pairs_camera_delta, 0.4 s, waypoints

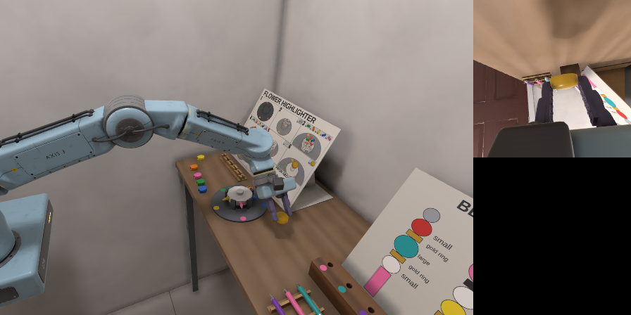R 105 155 749, 27 96 -8, 88 -22 41, 34. Base. Camera 596, 3 -86 -51

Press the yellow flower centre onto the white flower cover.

position x=-77 y=-56 z=+90 rotation rx=-0.8 ry=+10.4 rz=+6.4 grip=-6
